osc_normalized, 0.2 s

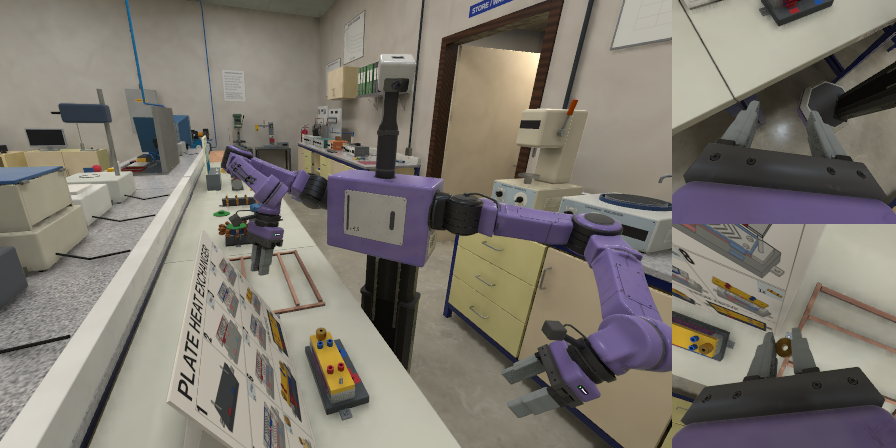R 407 -209 1116, 23 -5 -97, -18 -98 1, 24. L 412 414 1032, 11 -66 -74, -99 -15 -1, 67. Base. Camera 957 326 1505, -83 -45 -33, -49 87 2

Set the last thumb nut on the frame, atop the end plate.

[0.062, 0.294, -0.017, -0.007, -0.088, 0.110, 0.60, 0.000, 0.000, 0.000, 0.000, 0.000, 0.000, -0.42, 0.000, 0.000, 0.000]
